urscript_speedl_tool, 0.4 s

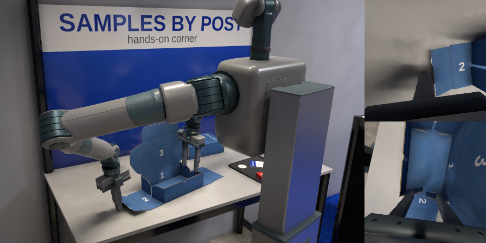R 57 707 1531, -3 100 2, -67 -3 74, 71. L -237 774 1254, 11 99 11, 72 -16 68, 0. Base. Camera 1589, 1 30 95, 100 -3 0

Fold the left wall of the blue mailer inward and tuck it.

speedl(in_tool([0.000, 0.000, 0.000, 0.00, 0.00, 0.00]), a=5) # right
rq_move(111) # right
speedl(in_tool([0.000, 0.054, -0.014, -0.39, -0.01, 0.00]), a=5) # left
rq_move(255) # left
set_base([0.000, 0.000, 0.000])
